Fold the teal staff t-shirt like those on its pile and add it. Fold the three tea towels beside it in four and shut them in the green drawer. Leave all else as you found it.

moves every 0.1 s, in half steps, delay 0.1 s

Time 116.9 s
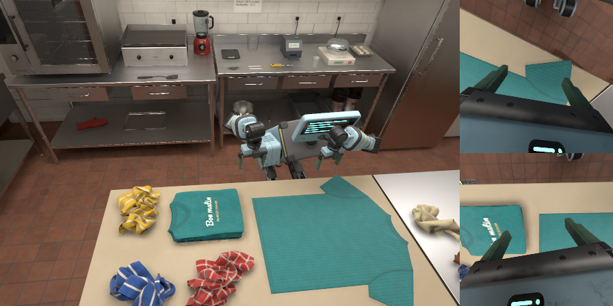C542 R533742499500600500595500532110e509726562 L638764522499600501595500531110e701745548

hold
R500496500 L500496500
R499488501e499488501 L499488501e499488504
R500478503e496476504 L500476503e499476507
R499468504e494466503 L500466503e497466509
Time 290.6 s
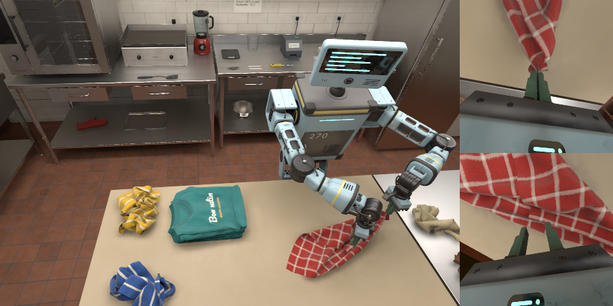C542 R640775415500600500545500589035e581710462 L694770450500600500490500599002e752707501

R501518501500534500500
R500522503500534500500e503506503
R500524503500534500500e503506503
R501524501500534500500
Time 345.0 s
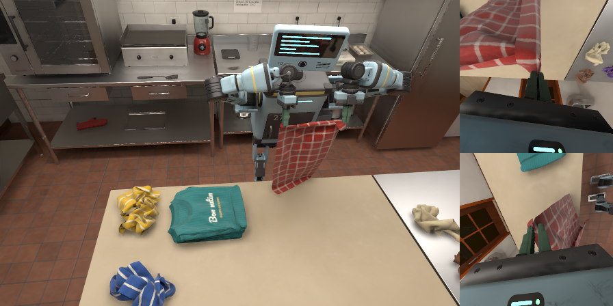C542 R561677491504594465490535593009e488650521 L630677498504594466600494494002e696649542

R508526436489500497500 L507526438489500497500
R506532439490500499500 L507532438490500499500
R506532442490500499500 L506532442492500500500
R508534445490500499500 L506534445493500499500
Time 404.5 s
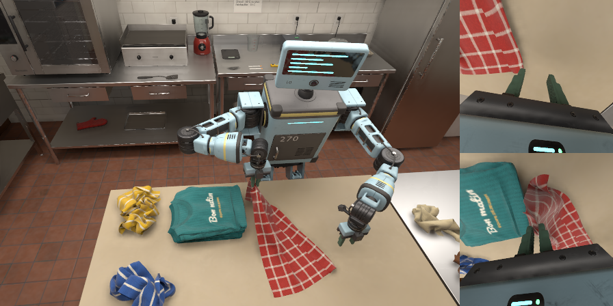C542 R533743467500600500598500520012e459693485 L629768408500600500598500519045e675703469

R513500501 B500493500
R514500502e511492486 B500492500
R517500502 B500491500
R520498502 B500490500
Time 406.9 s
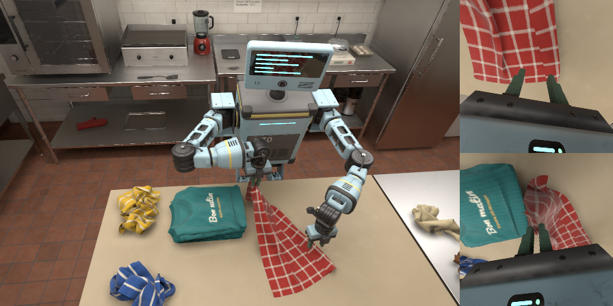C542 R533743466500600500598500520012e458691455 L595768404500600500598500519045e641703465

R534500505 B500483500
R534500505 B500483500
R534500502 B500484500
R533500503 B500484500
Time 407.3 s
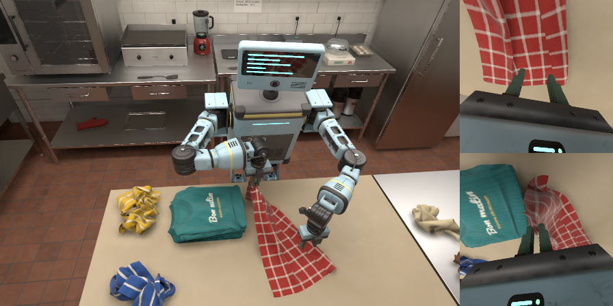C542 R533743467499600500598501520012e459691452 L587768404500600500598500519045e633703464

R533500506 B500483500
R531500505 B500483500
R531500505 B500484500
R533500503 B500485500
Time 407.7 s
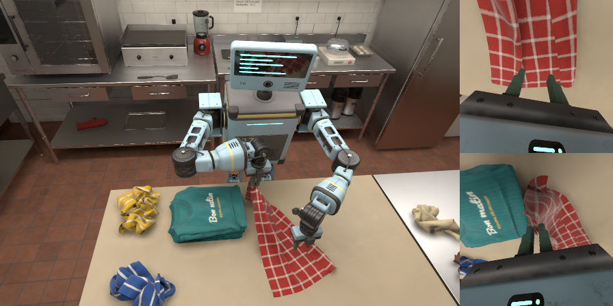C542 R533743467499600500598501520012e459691449 L580768403500600500598500519045e626703464

R533500503 B500485500
R530500503 B500485500
R528500505 B500485500
R527500504 B500486500
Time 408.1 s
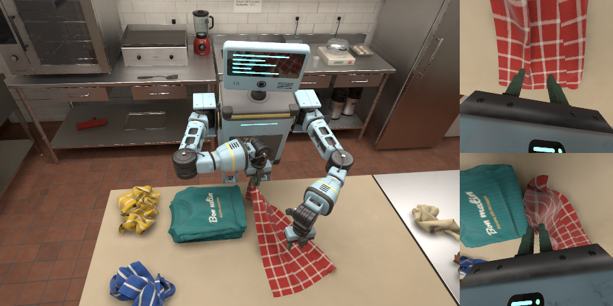C542 R533743467499600500598501520012e460691447 L573768402500600500598500519045e619703463

R527500504 B500486499
R527500504 B500487499
R526500502 B500488500
R524500504 B500488500
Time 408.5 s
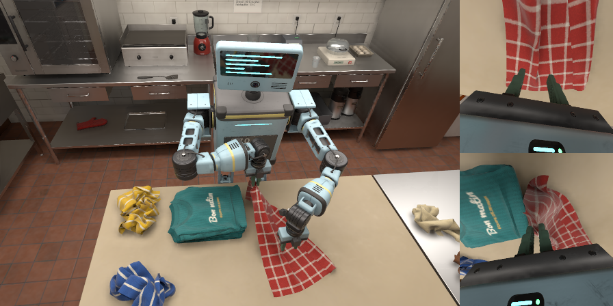C542 R533743467499600500598501520012e460691446 L566768401500600500598500519045e613703462

R523500502 B500488500
R521500504 B500489500
R520500502e518492501 B500490500
R520500502 B500491500
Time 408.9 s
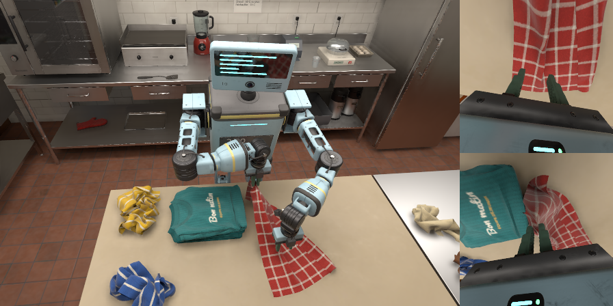C542 R533743467499600500598501519012e461691445 L561768401500600500598500519045e607703462

R517498502 B500492500
R514500502 B500492500
R514498502 B500493500
R513498501 B500494500
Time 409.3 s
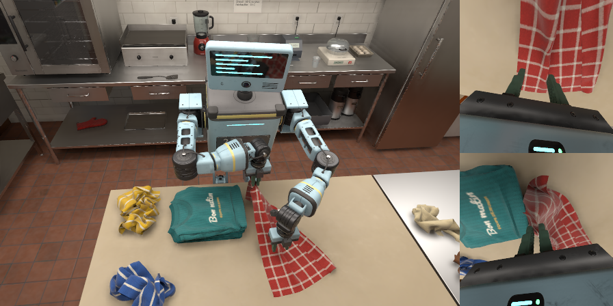C542 R533743467499600500598501520012e461690445 L557768401500600500598500519045e603703461

R513500501 B500495500
R510500501 B500495500
R507500501 B500496500
R506500500 B500497500
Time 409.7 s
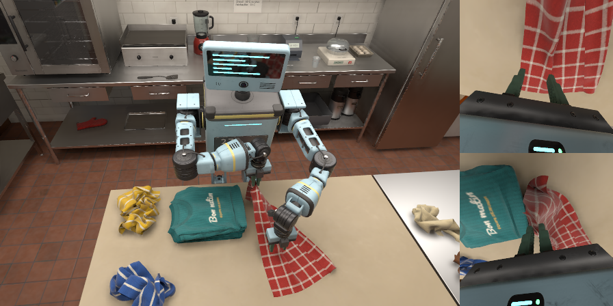C542 R533743467499600500598501520012e461690445 L555768400500600500598500519045e601703461

hold
R503500500 B500499500
hold
hold
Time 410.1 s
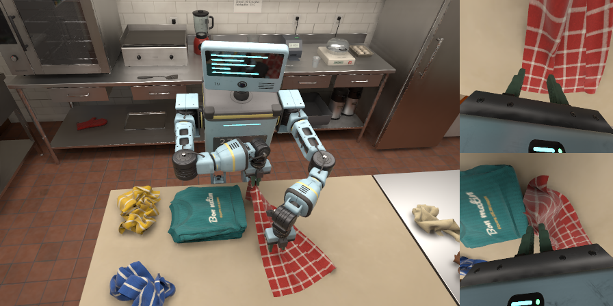C542 R533743466499600500598501520012e461690445 L554768400500600500598500519045e600703461

hold
R500490500 L500504497
R499478501 L500508494
R499468501 L498512493
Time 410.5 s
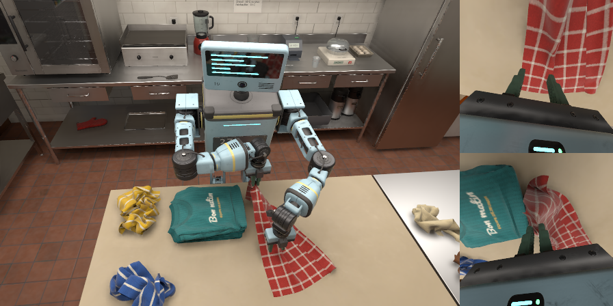C542 R533742467500600500598500520012e461690445 L554768400500600500598500519045e600703461

R499460501 L497514492
R500454503 L498516490
R500454503 L500516492
R499456504 L500516492
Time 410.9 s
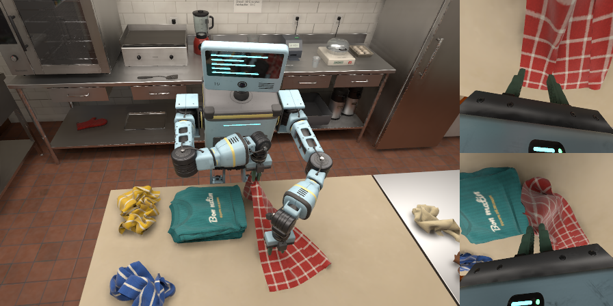C542 R533733467500600500598500520012e461685445 L554771398500600500598500519045e597705460

R499456504 L498514490
R499456501 L497514489
R499458501 L498516490
R499466501 L498512493
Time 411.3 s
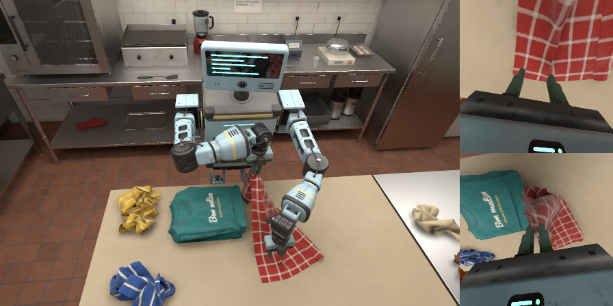C542 R533723468500600500598500520012e461680446 L553774396500600500598500519045e594706460

R499474501 L500508494
R500486500
hold
hold
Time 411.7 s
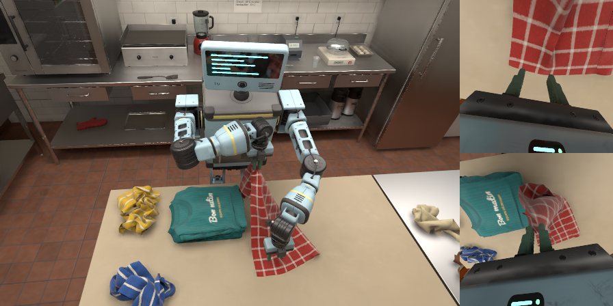C542 R533717468500600500598500520012e461677446 L553776395500600500598500519045e592707460

L500500500
hold
hold
hold
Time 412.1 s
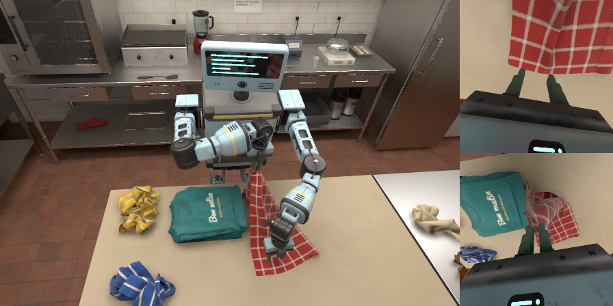C542 R533717468500600500598500520012e461677446 L553776395500600500598500519045e592707460

hold
hold
hold
hold
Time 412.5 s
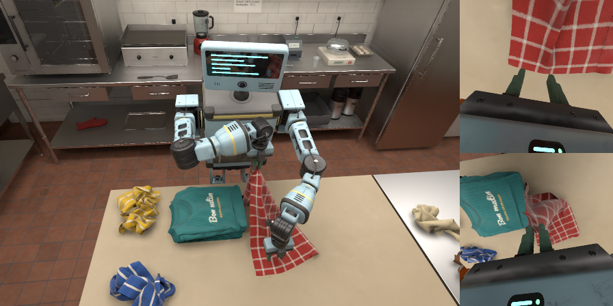C542 R533718468500600500598500520012e461677446 L553776395500600500598500519045e592707460

hold
hold
hold
hold
